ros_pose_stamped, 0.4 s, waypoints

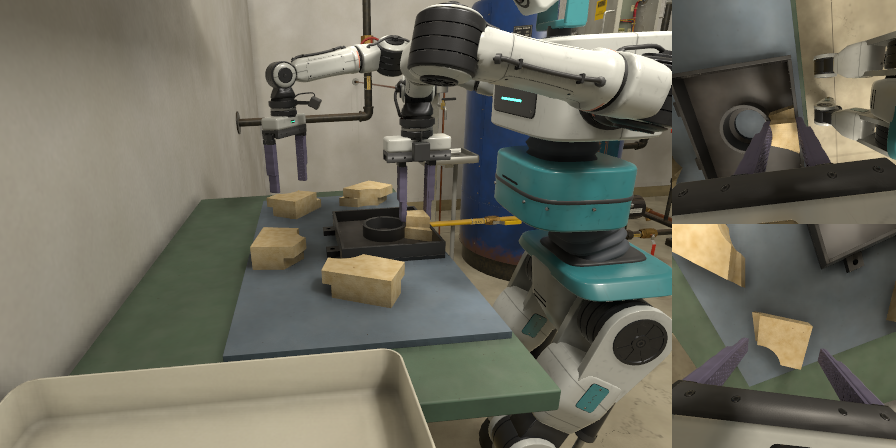R 615 -216 94, 0 0 -100, 46 89 0, 119. L 330 -8 60, 1 0 -100, -100 -8 -1, 40. Base. Camera 493 883 356, 1 -94 -33, -100 1 -4
right_pose: {position: {x: 0.6152, y: -0.2156, z: 0.0945}, orientation: {x: 0.237, y: 0.972, z: -0.002, w: 0.000}}
right_gripper: {position: 0.1190}
left_pose: {position: {x: 0.3302, y: -0.0079, z: 0.0603}, orientation: {x: -0.733, y: 0.680, z: -0.001, w: 0.003}}
left_gripper: {position: 0.0404}
base: {forward: 0.0000, left: 0.0000, turn_left: 0.000}

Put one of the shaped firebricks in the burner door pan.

right_pose: {position: {x: 0.6149, y: -0.2165, z: 0.0870}, orientation: {x: 0.237, y: 0.972, z: -0.002, w: 0.000}}
left_pose: {position: {x: 0.3302, y: -0.0079, z: 0.0598}, orientation: {x: -0.733, y: 0.680, z: -0.001, w: 0.003}}
left_gripper: {position: 0.0514}
base: {forward: 0.0001, left: 0.0000, turn_left: 0.000}
